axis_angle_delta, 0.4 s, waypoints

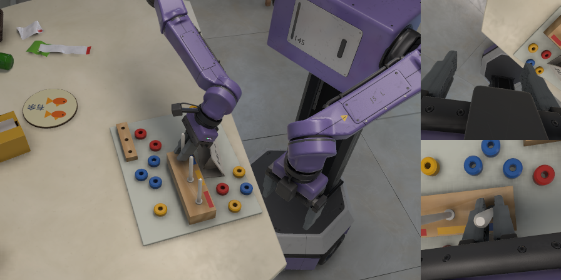R 513 -110 76, 46 -19 -87, -39 -92 0, 13. L 549 240 265, 0 0 -100, 0 -100 0, 94. Base. Camera 1068 460 1098, -49 -41 -77, -70 71 6

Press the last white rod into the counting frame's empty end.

right position: 0.0 0.0 -2.1; gripper: 0.0
left position: 0.0 0.0 0.0
base: 0.0 0.0 0.0
